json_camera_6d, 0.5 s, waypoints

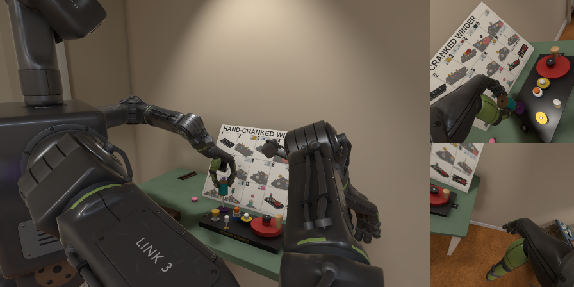R 217 179 498, 0 97 24, 84 -13 52, 96, tips 15 -12 123, 21 106 124, 4 106 125, -13 107 122, -28 104 102. L 26 131 903, 1 97 24, -90 11 -43, 24, tips 16 -27 124, 24 -66 125, 7 -65 125, -10 -42 56, -22 -42 51. Base. Camera 1264, -1 -97 -24
{"right": {"position": [0.217, 0.179, 0.498], "rotation": [-0.538, -0.204, 0.818, 0.843, -0.131, 0.522], "gripper": 0.096, "thumb": [0.015, -0.012, 0.123], "index": [0.021, 0.106, 0.124], "middle": [0.004, 0.106, 0.125], "ring": [-0.013, 0.107, 0.122], "little": [-0.028, 0.104, 0.102]}, "left": {"position": [0.026, 0.131, 0.903], "rotation": [0.440, 0.214, -0.872, -0.898, 0.111, -0.426], "gripper": 0.024, "thumb": [0.016, -0.027, 0.124], "index": [0.024, -0.066, 0.125], "middle": [0.007, -0.065, 0.125], "ring": [-0.010, -0.042, 0.056], "little": [-0.022, -0.042, 0.051]}, "base": [0.000, 0.000, 0.000]}

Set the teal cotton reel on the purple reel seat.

{"right": {"position": [0.217, 0.179, 0.498], "rotation": [-0.540, -0.204, 0.816, 0.842, -0.139, 0.522], "gripper": 0.096, "thumb": [0.015, -0.012, 0.123], "index": [0.021, 0.106, 0.124], "middle": [0.004, 0.106, 0.125], "ring": [-0.013, 0.107, 0.122], "little": [-0.028, 0.104, 0.102]}, "left": {"position": [0.026, 0.140, 0.905], "rotation": [0.428, 0.218, -0.877, -0.904, 0.102, -0.416], "gripper": 0.009, "thumb": [0.017, -0.040, 0.121], "index": [0.023, -0.059, 0.123], "middle": [0.006, -0.059, 0.123], "ring": [-0.010, -0.042, 0.057], "little": [-0.021, -0.041, 0.051]}, "base": [0.000, 0.000, 0.000]}
